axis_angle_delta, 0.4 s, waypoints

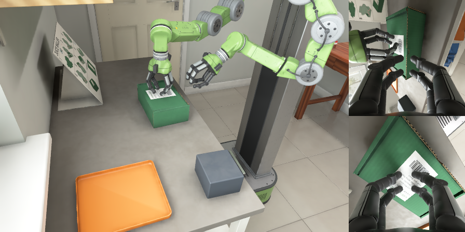R 550 49 953, 2 -1 -100, -74 67 -2, 19, tips 18 -17 146, 18 18 146, -18 18 146, -18 -17 146. L 407 71 985, 79 3 -61, -61 -3 -79, 13, tips 18 15 146, 18 -15 146, -18 -15 147, -18 14 146. Base. Camera 814 953 1506, -28 -75 -59, -94 33 3

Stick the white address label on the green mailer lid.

right position: -0.3 0.0 0.1; rotation: -0.58 0.80 0.17 1.2; gripper: 2.1; thumb: 0.0 0.0 0.0; index: 0.0 0.0 0.1; middle: 0.0 0.1 0.2; ring: 0.0 -0.1 0.1
left position: 0.1 0.0 -0.1; rotation: 0.97 -0.19 0.18 0.4; gripper: 1.3; thumb: 0.0 0.0 0.1; index: 0.0 0.0 0.0; middle: 0.0 0.0 0.0; ring: 0.0 0.0 0.0
base: 0.0 0.0 0.0
